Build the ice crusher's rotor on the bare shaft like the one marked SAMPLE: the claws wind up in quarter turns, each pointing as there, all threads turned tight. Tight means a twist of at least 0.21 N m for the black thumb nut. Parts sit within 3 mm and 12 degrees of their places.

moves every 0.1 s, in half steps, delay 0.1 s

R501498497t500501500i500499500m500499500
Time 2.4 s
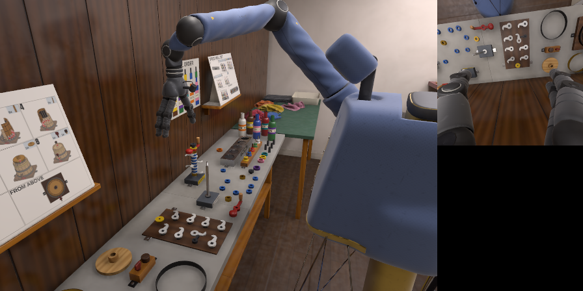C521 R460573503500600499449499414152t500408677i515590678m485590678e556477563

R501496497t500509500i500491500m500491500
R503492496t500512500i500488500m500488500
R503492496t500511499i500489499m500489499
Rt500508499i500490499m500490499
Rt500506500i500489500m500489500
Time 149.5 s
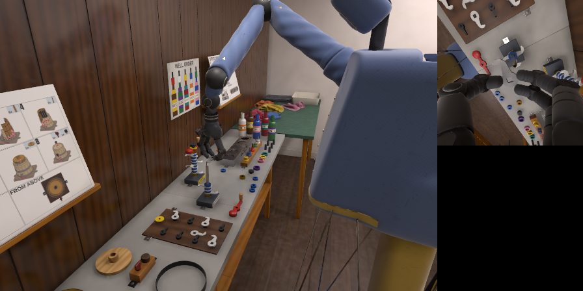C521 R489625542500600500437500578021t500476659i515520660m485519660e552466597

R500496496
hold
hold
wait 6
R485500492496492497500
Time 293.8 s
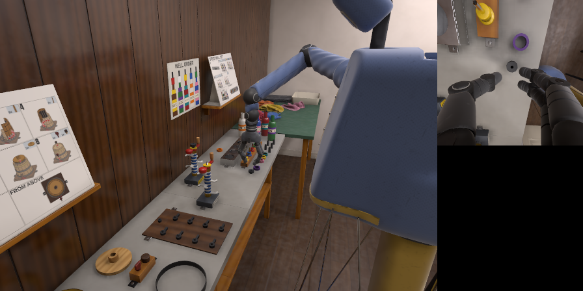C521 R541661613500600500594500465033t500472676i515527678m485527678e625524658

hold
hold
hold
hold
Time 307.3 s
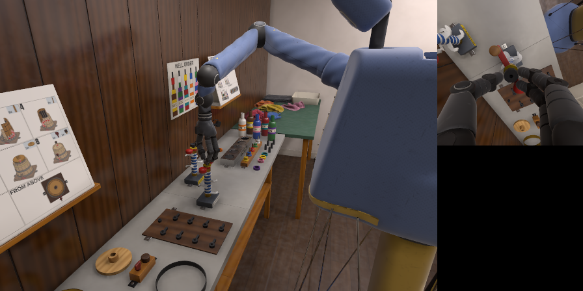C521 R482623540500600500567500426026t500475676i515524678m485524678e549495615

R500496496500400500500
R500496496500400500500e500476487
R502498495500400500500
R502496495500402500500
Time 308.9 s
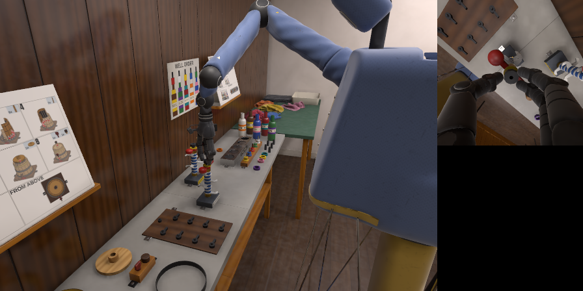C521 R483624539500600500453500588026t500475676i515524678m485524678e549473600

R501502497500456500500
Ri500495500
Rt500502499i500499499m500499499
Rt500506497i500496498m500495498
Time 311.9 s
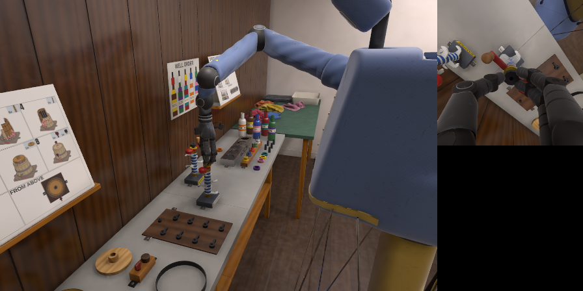C521 R483625541500600500528500404019t500478676i515520677m485520677e549500617

R502496495501602502500
R502496495501600502500e500526509
R500496496500600500500
R500496496500600500500e498524505
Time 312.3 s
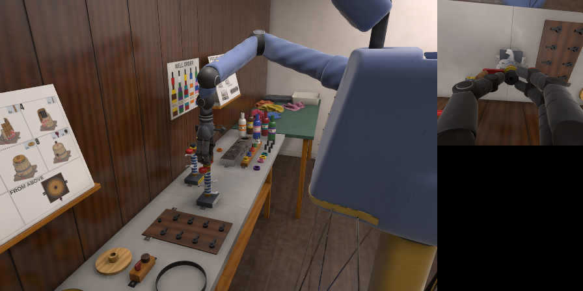C521 R483625540500600500457500410019t500478676i515520677m485520677e549505619

R500496496500602500500
R499496494500602500500e498524505
R500496496500602500500
R500496496501600502500e501520506
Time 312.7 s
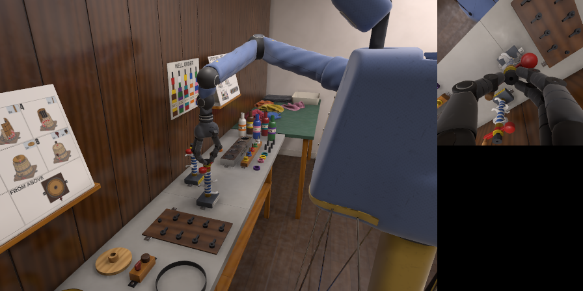C521 R484625540500600500408500462019t500478676i515520677m485520677e548509621

R500496496501588502500
R498496496500552500500
R498496496500518500500
Rt500509496i500495498m500494498
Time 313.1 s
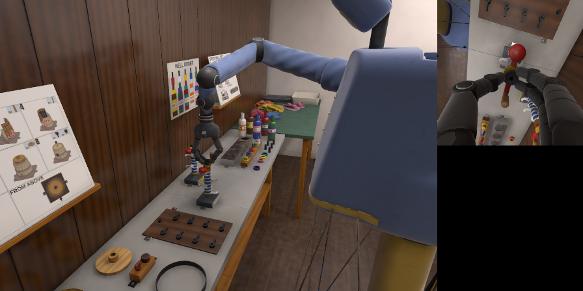C521 R484625540500600500402500519019t500478676i515520677m485520677e548513622

Rt500511496i500494498m500493498
Rt500507498i500496499m500495499
Rt500502500i500499500m500499500
Rt500499500i500501500m500501500
Rt500499500i500502500m500502500
hold
R501498497
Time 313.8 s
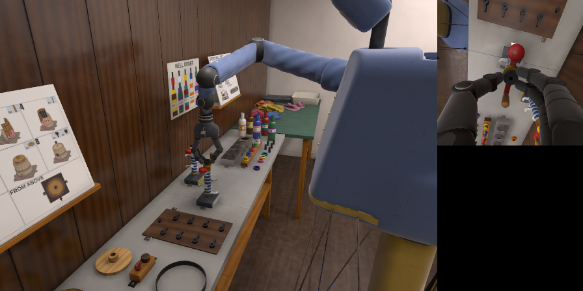C521 R483625540500600500402500520023t500476677i515522678m485522678e548513622

R501496497500488500500
R501492497500452500500
R502490499500418500500t500501499e502480495
R502490499500402500500e504472494
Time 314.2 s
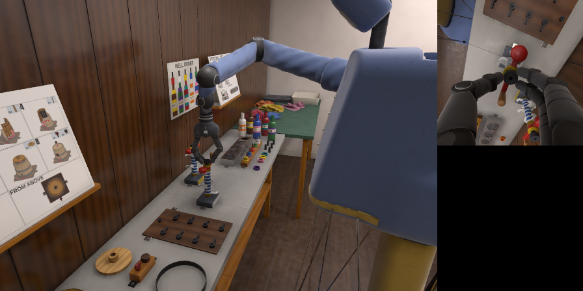C521 R483624540500600499400500498024t500475677i515522678m485522678e548512622

R500490500500400500500t500501499e504474494
R499492498500398500500e501482493
R499494498502398499500e500484496
R500498500500400500500t500499500i500501500e501482493
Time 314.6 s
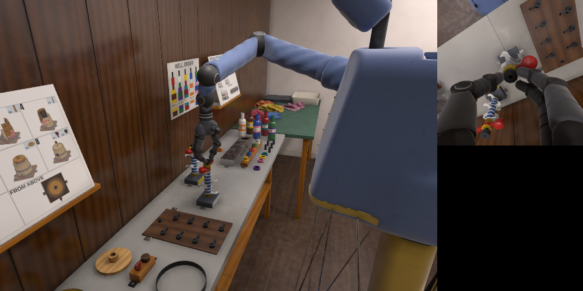C521 R483623540500600500427500432023t500476676i515522678m485522678e549506620

R499498498500400500500t500499501m500501500
R499498498500400500500t500499501
R500498496500400500500i500501500e500480491
R498496496500398500500t500499500m500501500
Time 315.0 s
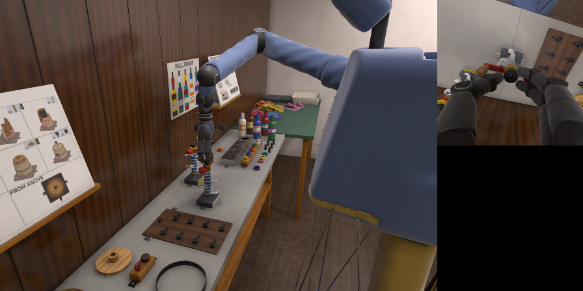C521 R483623540500600500491500400025t500475677i515523678m485523678e549502619

R498496496502398499500e499474489
R500498496500400500500
R500498496500400500500e499478489
R501498497500400500500
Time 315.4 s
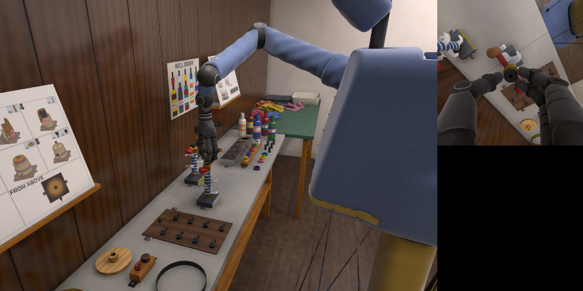C521 R483623540500600500560500420027t500474677i515524678m485524678e549496616

R500496496500400500500e500474487
R500498496500400500500
R500496496500400500500
R500498496500398500500e497480484
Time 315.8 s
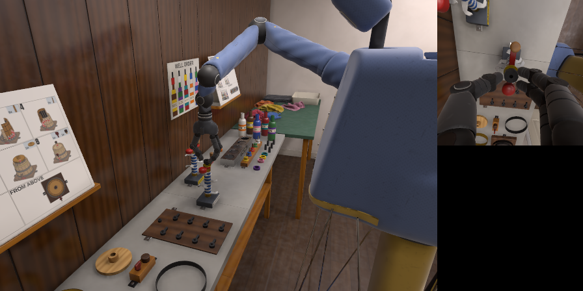C521 R483623540500600500598500480027t500474677i515524678m485524678e549491613

R500498496500400500500
R502498495500400500500e499474485
R503498496500400500500
R503496496500400500500
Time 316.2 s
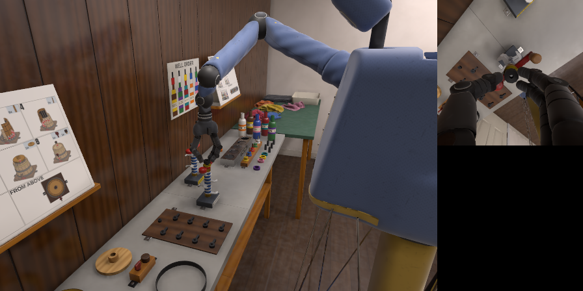C521 R482623540500600500586500551027t500474677i515524678m485524678e548485610

R502498495500400500500e500476482
R503498496500398500500
R503496496500398500500
R505498497500400500500e500476482
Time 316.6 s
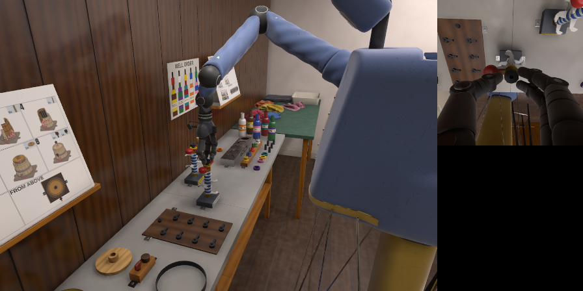C521 R483623539500600500530500595027t500474677i515524678m485524678e549479606

R503500496500400500500
R503504496500400500500
R502506499500400500500e495482480
R502508499500406500500t500504500i500497500m500496500
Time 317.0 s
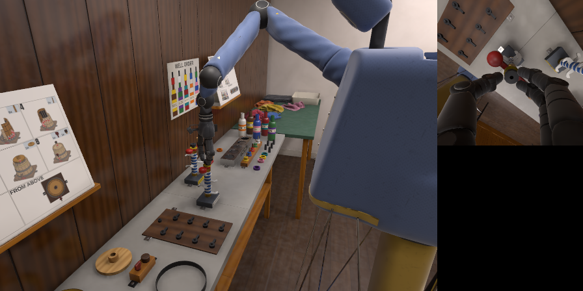C521 R483624539500600500460500591027t500474677i515524678m485524678e548474601

R503504496500440500500t500505500i500496500
R503500496500476500500t500505500i500496500m500496500
Rt500501500i500500501m500499500
Rt500504498i500497499m500496499
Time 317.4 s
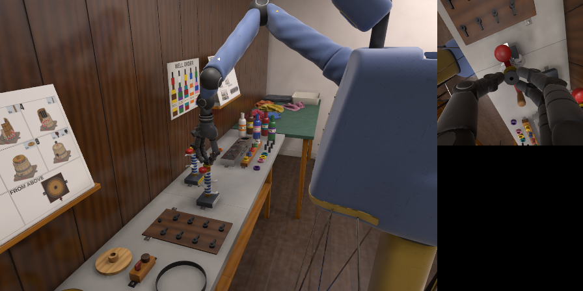C521 R484625539500600500430500571022t500478677i515522678m485522678e548471599

Rt500508496i500493497m500493497
Rt500508497i500494498m500494498
Ri500494498m500493498
R501496497500508500500
R498496496500540500500
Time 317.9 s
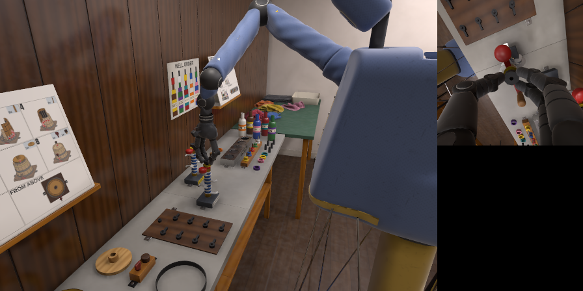C521 R483625539500600500430500572020t500478676i515521678m485521678e548471599

R498496496500576500500e499522516
R498498496500596500500t500508497
R498498496500602500500t500510497i500494498m500493498
R498496496500602500500t500511496i500492497m500492497
